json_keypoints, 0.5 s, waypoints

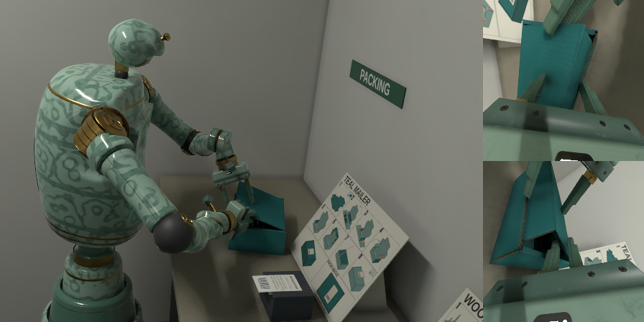R 470 1 115, 58 79 -19, 32 0 95, 16. L 440 91 116, 40 -19 -90, -91 3 -41, 66. Base. Camera 359 -1589 869, 4 94 -34, 100 -1 10
{"right": {"points": [400.2, -93.6, 137.9, 463.9, 1.5, 97.6, 475.6, 1.3, 132.1]}, "left": {"points": [392.2, 113.6, 223.9, 400.7, 92.7, 98.4, 479.3, 90.1, 133.7]}, "base": [0.0, 0.0, 0.000]}

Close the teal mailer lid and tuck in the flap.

{"right": {"points": [389.7, -138.6, 166.2, 449.2, -43.4, 118.4, 466.2, -43.8, 159.4]}, "left": {"points": [392.2, 113.7, 222.7, 400.1, 92.7, 97.2, 478.5, 90.1, 131.9]}, "base": [-0.1, 0.0, 0.000]}
